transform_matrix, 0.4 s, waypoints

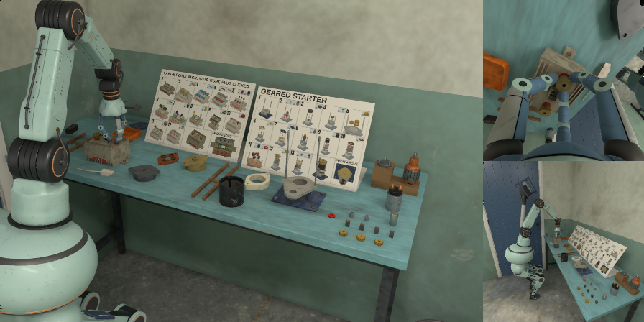R 404 119 97, 0 0 -100, -100 3 0, 22, tips 0 -19 147, 17 9 147, -16 10 148. Base. Camera -837 -961 783, 81 38 -44, 43 -90 1
matrix: -0.026 -1.000 -0.005 0.404 -1.000 0.026 -0.002 0.119 0.002 0.005 -1.000 0.097; gripper: 0.022; thumb: 0.000 -0.019 0.147; index: 0.017 0.009 0.147; middle: -0.016 0.010 0.148
base: 0.000 0.000 0.000

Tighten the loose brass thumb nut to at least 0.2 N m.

matrix: -0.756 -0.655 -0.006 0.404 -0.655 0.756 -0.002 0.119 0.006 0.003 -1.000 0.096; gripper: 0.005; thumb: 0.000 -0.003 0.139; index: -0.004 -0.002 0.134; middle: 0.004 -0.003 0.135
